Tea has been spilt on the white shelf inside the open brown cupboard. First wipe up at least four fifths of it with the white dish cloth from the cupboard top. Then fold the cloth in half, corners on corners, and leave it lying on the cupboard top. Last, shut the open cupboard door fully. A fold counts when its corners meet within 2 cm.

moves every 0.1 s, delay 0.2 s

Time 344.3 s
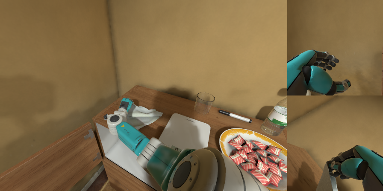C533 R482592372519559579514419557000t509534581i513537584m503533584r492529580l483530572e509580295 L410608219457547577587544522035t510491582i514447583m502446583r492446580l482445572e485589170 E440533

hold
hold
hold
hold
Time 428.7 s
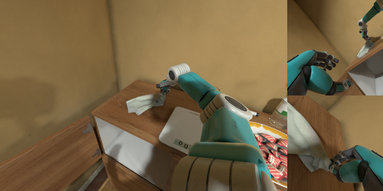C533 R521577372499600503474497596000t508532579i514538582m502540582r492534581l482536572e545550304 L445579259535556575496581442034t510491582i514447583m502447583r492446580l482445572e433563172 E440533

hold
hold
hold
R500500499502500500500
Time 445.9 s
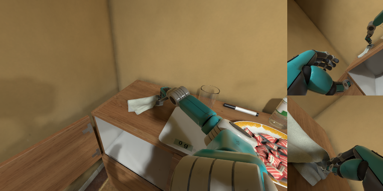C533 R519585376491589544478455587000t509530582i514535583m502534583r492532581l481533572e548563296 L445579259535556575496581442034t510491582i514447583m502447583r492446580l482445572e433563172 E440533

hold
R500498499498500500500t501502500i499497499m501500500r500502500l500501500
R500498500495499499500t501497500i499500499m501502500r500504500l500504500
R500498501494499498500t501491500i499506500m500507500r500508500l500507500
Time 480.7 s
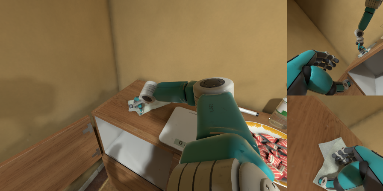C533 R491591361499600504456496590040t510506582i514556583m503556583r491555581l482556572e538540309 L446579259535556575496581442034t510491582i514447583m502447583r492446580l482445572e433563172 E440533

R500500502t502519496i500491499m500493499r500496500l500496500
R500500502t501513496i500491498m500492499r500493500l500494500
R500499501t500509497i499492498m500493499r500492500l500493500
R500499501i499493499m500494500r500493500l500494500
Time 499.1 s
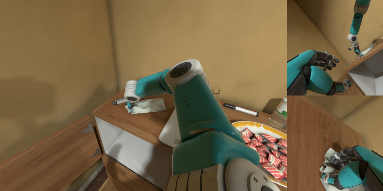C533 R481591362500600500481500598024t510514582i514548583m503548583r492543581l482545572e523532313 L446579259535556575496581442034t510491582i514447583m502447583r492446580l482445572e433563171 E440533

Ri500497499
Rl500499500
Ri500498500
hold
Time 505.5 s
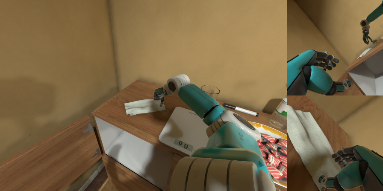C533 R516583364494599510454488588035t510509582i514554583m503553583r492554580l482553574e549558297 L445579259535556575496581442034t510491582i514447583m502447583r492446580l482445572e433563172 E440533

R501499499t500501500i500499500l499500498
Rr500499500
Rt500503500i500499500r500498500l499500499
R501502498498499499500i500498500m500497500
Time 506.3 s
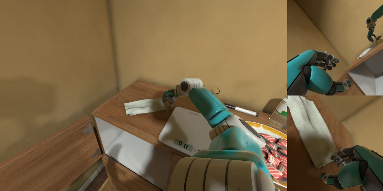C533 R524586364495599509447490584026t510514582i514549583m503550583r492549580l482550572e550559296 L445579259535556575496581442034t510491582i514447583m502447583r492446580l482445572e433563172 E440533

R500505498498500499500i500499500m500499500
R500505499
R500505499499500500500t500499500
R501505499
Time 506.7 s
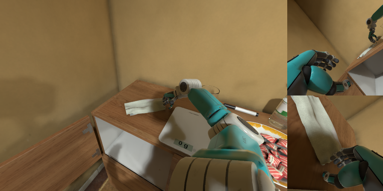C533 R525588364498600504445495584023t510516582i514548583m503548583r492548580l482549572e549559297 L445579259535556575496581442034t510491582i514447583m502447583r492446580l482445572e433563171 E440533

R500505499t500501500i500499500m500499500r500497500l500497500
Rt501506499i500497500
R499500500t500504500i500496500m500496500r500495500l500495500
R499499501t500504500i500496500m500495500
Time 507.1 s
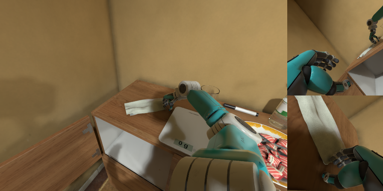C533 R525591364498600503445496584022t510515582i514547583m503547583r492548580l482549572e549559297 L445579259535556575496581442034t510491582i514447583m502447583r492446580l482445572e433563172 E440533

R499499502t500503500m500499500r500495500l500495500
R499499501i500497500m500496500r500497500l500497500
R499499500t500503500m500499500r500495500l500495500
R499498500t501508498i500495499m500497499r500496500
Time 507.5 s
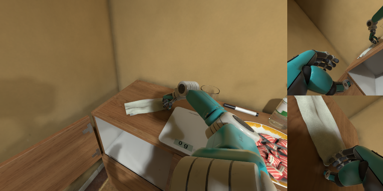C533 R524591365498600503445496584013t510520582i514542583m503543583r492542580l482543572e548559298 L445579259535556575496581442034t510491582i514447583m502447583r492446580l482445572e433563172 E440533

R499498501t500503500i500495500m500495500r500495500l500495500
Rt500502500r500495500l500495500
R499499500t499500501i500496500r500495500l500495500
Rt499502501i500495500m500495500r500494500l501495500
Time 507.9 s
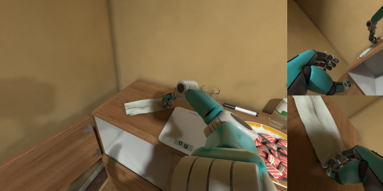C533 R523591365498600503445496584003t511526581i514538582m503540582r492537580l481538572e547558299 L445579259535556575496581442034t510491582i514447583m502447583r492446580l482445572e433563172 E440533

Rt500503501i500495500m500495500r500494500l501495500
Rt500505500i500495499m500495500
R500498499t500507499i500494498m500495500
R499496500500501500500m500495500
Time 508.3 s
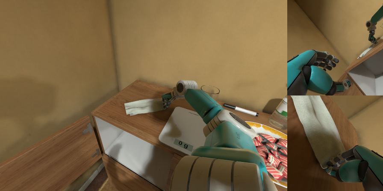C533 R523591366498600504445496584000t510526583i514534583m503534583r492530581l482532572e547558299 L445579259535556575496581442034t510491582i514447583m502447583r492446580l482445572e433563171 E440533

R497493500
R496491501501502500500t501506499
R497490502502503501500t501507499
R497491503502504501500t501511497i499494498m501496498
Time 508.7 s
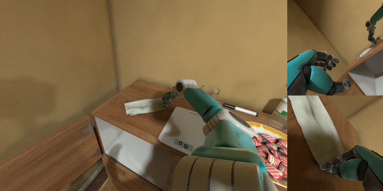C533 R522590366498600503446496584000t509527583i515532583m502530584r492528581l482530572e547557299 L445579259535556575496581442034t510491582i514447583m502447583r492446580l482445572e433563171 E440533

R497491505501504501500t502516494i498492496m501495497
R497491506501504500500t503520492i497490495m501494496
R497491506501504500500
R498494503501503500500i498491496
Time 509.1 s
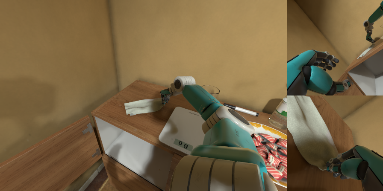C533 R521587368497600505451494587000t510530583i515531582m503530584r492528581l482530572e546556301 L445579259535556575496581442034t510491582i514447583m502447583r492446580l482445572e433563172 E440533

Ri497492496
Rt500496501i498501500m500503500r500502500l500501500
Rt501494501i499502500m500504500r500504500l500504500
hold
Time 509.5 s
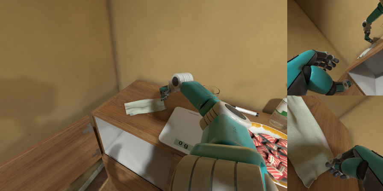C533 R520584371498600507454493589000t509536581i515530582m502528582r492528581l482530572e545554302 L445579259535556575496581442034t510491582i514447583m502447583r492446580l482445572e433563171 E440533

hold
Rt501500500i499497499m501500500
Ri500498500
hold
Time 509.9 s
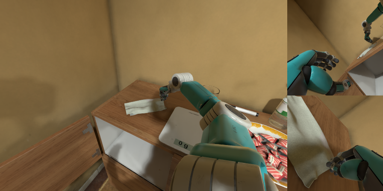C533 R520584371498600507454493589000t509535580i514532582m502530582r492532581l482534572e545554302 L445579259535556575496581442034t510491582i514447583m502447583r492446580l482445572e433563171 E440533

R501499497500498500500t500498500i501499500m500501500r500501500l499500500
R503500494500496500500t499495501i501501501m500503501r500502500l499502500
R504500492500494500500t498486501i501508501m499508501r500510501l499507500
R504500492500493500500t498486501i501509502r500504499l500506500
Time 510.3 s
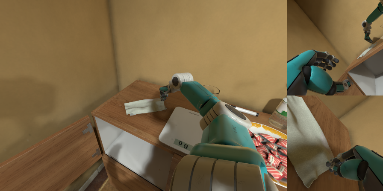C533 R520584370497600507453493588000t510535580i515532583m503530582r492532581l482534572e545554302 L445579259535556575496581442034t510491582i514447583m502447583r492446580l482445572e433563171 E440533

R503501492499493500500t498483501i500512501m500514502r500507499l500508500
R503501492499493500500t498487502i501508501m500508502r500505499l500504500
R504501492500494500500t500490501i500510500m500509501r500508500l500507500
R504501491500494500500t501497501i499505500m500504500r500505500l500504500
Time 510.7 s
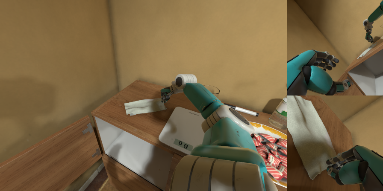C533 R521585368497600506445494583005t508524580i516538584m502538582r492538580l481541572e546556301 L445579259535556575496581442034t510491582i514447583m502447583r492446580l482445572e433563171 E440533

R503501492500494499500t501494500i499507499m500507499r500507500l500507500
R503501493500494499500t501498500i499502499m500503499r500503500l500502500
R503503494499495500500t501496500i499503499m500504500r500504500l501504500
R502505496499496500500
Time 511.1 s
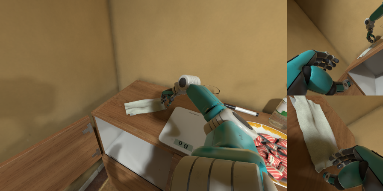C533 R523586365497600505438494578021t509515581i515547584m503546583r492546580l481547572e547557299 L445579259535556575496581442034t510491582i514447583m502447583r492446580l482445572e433563171 E440533

R501506498t501499501
R501507498500498500500l500501500
R500507498
R500507499500499500500t500501500i499498500m500499500r500499500l500499500
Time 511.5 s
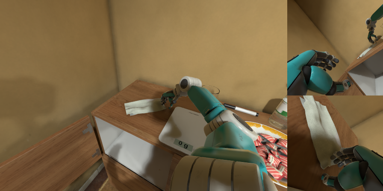C533 R523588364497600504433495574028t510512581i514550583m503550583r492550580l482551572e547558299 L445579259535556575496581442034t510491582i514447583m502447583r492446580l482445572e433563172 E440533

R500505500500499499500t500505500i499497500r500498500l500498500
R499501500t501510498i500494499m500497499r500493500l500493500
R499499500t500503500i500497500m500499500r500493500l500493500
R499499500t500506499i500495499m500497500r500493500l500494500
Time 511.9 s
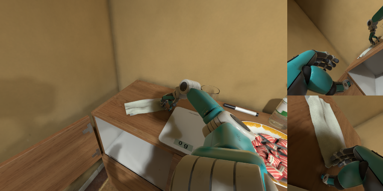C533 R523591364497600503432496573025t510513582i514548583m503549583r492549580l482550572e547559299 L445579259535556575496581442034t510491582i514447583m502447583r492446580l482445572e433563172 E440533

R498499501t499500501i500498500m500496501r500498500l500499500
Rt500502500i500497500m500495500r500499500l500499500
R499499500t500501501i500497501m500495500r500499500l500499500
R498498501t500503499i500498499m500499499r500496500l500496500
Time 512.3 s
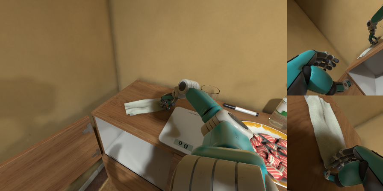C533 R522592365498600503432496573014t510520581i514543582m503546583r492542580l482543572e546558300 L445579259535556575496581442034t510491582i514447583m502447583r492446580l482445572e433563171 E440533

Rt501509497i500495498m500498499r500495500l500495500
Rt501515495i500492498m500496499r500495500l500495500
Rt501512496
Ri500496499
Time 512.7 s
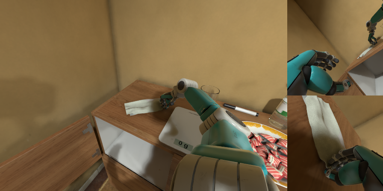C533 R522591366498600504432496573008t510523581i514539582m503542582r492539580l482540572e545558301 L445579259535556575496581442034t510491582i514447583m502447583r492446580l482445572e433563171 E440533

Rt501504499r500498500l500498500
Rt501501500i499497499
Rt500500501i499497499
Rr500499500l500499500
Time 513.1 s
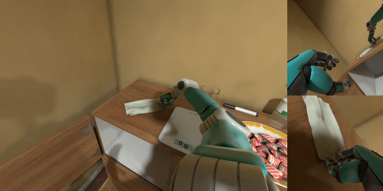C533 R522591366498600504432496573000t510531579i514538582m503538582r492536580l482537572e545558301 L445579259535556575496581442034t510491582i514447583m502447583r492446580l482445572e433563171 E440533

Rt501500500i500497499
Rr500499500l500499500
R500496499500502501500e502495501
R499493501500505501500
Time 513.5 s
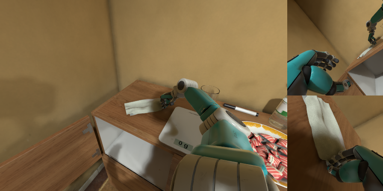C533 R522591366498600504432496573000t510529581i513537582m503538582r492534580l482535572e545558301 L445579259535556575496581442034t510491582i514447583m502447583r492446580l482445572e433563171 E440533

R498491502501506501500t500501500
R497491502501507500500
R497491503501508500500
R498491504501509501500
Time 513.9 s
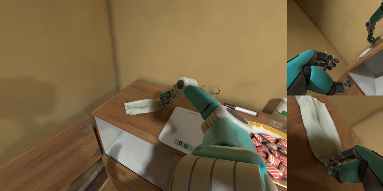C533 R521589367497600504436495577000t510528580i514537582m503538582r492533580l482535572e546556301 L445579259535556575496581442034t510491582i514447583m502447583r492446580l482445572e433563171 E440533

R499491505501509501500i500499500
R498491506501509500500
R499493504501507500500
R500496500
